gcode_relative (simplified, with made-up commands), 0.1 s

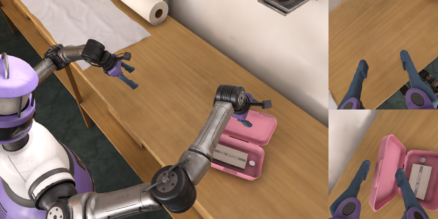R 724 -367 182, 60 -14 -79, -77 -38 -51, 65. L 522 88 136, 55 -28 -79, -46 -89 0, 82. Camera 116 -606 970, 39 46 -80, 77 -64 0

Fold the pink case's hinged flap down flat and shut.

T1 G91 G1 X2.3 Y1.0 Z-10.2 A0.0 B0.0 C0.5 S84.4
